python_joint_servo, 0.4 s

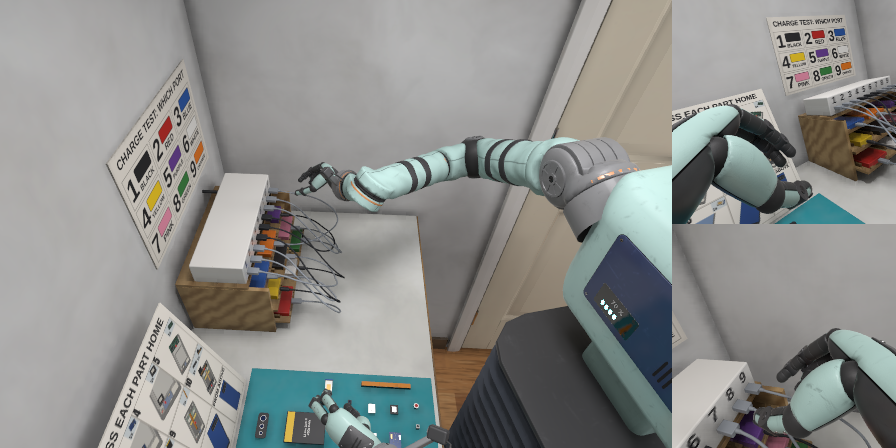R joints 0 60 -2 116 144 105 -66, 442 -545 257, 81 -24 -54, -27 -96 2, 19, tips 13 17 105, 13 62 105, 5 36 61. L joints 50 38 -66 103 20 -19 83, 453 -66 208, 2 -72 -69, -78 42 -47, 26, tips 13 -20 104, 18 -58 105, 4 -58 105. Torso joints 327. Base. Camera 509 192 875, -14 -69 -71, -98 19 0
right.servo_j([0.006, 1.052, -0.042, 2.028, 2.514, 1.826, -1.152])
right.gripper.move(0.019)
right.move_thumb(0.013, 0.017, 0.105)
right.move_index(0.013, 0.062, 0.105)
right.move_middle(0.005, 0.036, 0.061)
left.servo_j([0.869, 0.661, -1.159, 1.797, 0.354, -0.325, 1.453])
left.gripper.move(0.026)
left.move_thumb(0.013, -0.020, 0.104)
left.move_index(0.018, -0.058, 0.105)
left.move_middle(0.004, -0.058, 0.105)
torso.move(0.327)
base.move(0.000, 0.000, 0.000)

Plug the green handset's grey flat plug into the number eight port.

right.servo_j([-0.179, 1.085, -0.004, 2.286, 2.494, 1.855, -1.119])
right.gripper.move(0.026)
right.move_thumb(0.013, 0.011, 0.105)
right.move_index(0.013, 0.067, 0.105)
right.move_middle(0.005, 0.037, 0.062)
left.servo_j([0.869, 0.661, -1.159, 1.796, 0.354, -0.326, 1.453])
left.move_index(0.018, -0.059, 0.105)
